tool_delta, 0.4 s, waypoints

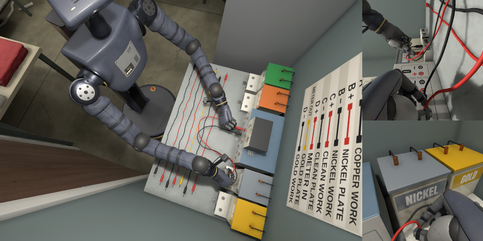R 202 893 -33, 51 82 26, 45 0 -89, 0, tips 15 38 125, 16 56 126, 6 43 74, -10 41 66, -21 39 60. L 240 916 207, 74 56 -37, 31 21 93, 0, tips 15 -36 125, 16 -55 126, 6 -43 74, -10 -40 66, -21 -39 60. Base. Camera 975, -5 97 26, 100 5 0

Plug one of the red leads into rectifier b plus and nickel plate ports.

R496500505500500500500t502524490i504475489m500500497r500500497l500500498 L497501505t502475490i504524489m500500496r500500496l501500497 B500500500
